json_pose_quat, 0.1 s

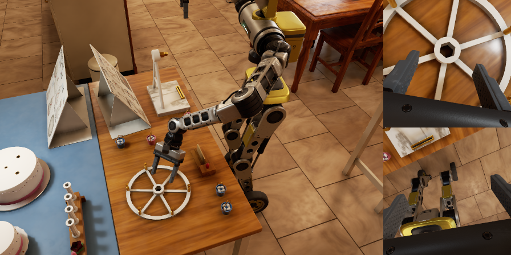R 356 -190 433, 0 0 -100, 0 -100 0, 110. L 526 463 70, 36 45 -82, 78 -63 0, 72. Base. Camera 527 1218 1069, -11 -70 -70, -99 14 1
{"right": {"position": [0.356, -0.190, 0.433], "rotation": [0.000, -1.000, 0.000, 0.000], "gripper": 0.110}, "left": {"position": [0.526, 0.463, 0.070], "rotation": [0.130, -0.861, -0.412, -0.269], "gripper": 0.072}, "base": [0.000, 0.000, 0.000]}

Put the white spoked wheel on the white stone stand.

{"left": {"position": [0.538, 0.478, 0.040], "rotation": [0.132, -0.860, -0.411, -0.272]}}
